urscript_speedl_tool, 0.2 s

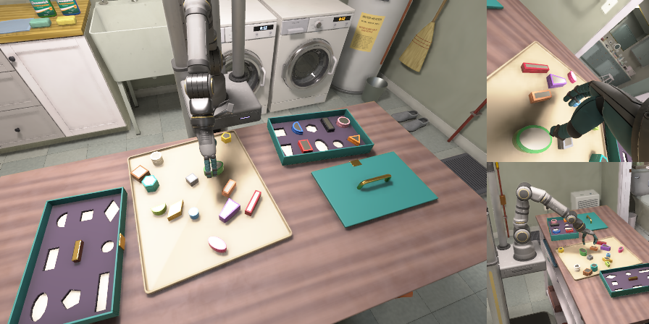R -81 535 440, 1 100 1, 9 1 -100, 50, tips 12 8 105, 20 70 105, 5 71 105. Base. Camera 1478, 1 76 65, 100 -2 0

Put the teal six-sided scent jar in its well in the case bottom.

speedl(in_tool([-0.237, 0.009, 0.024, 0.02, -0.03, -0.10]), a=5)
rq_move(96)
set_thumb([0.000, 0.000, 0.000])
set_index([0.000, 0.000, 0.000])
set_middle([0.000, 0.000, 0.000])
set_base([0.000, 0.000, 0.00])
